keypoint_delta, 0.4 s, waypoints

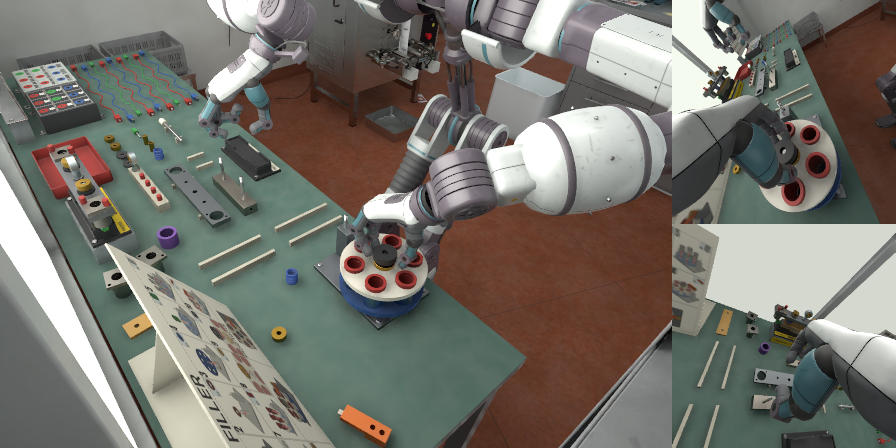R -185 486 814, 0 100 0, -95 0 -32, 26, tips 24 26 134, 25 90 136, 9 54 93. L 115 597 592, 1 100 -1, 80 -1 -60, 47, tips 22 -24 153, 34 -92 155, 8 -92 154. Base. Camera 710, 2 67 75, 100 -3 0

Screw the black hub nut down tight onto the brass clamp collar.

R500499500496500498504500501t500500500i500501499m500500500 L502499501511501535484500467t501500500i499500500m500500500 B500500500
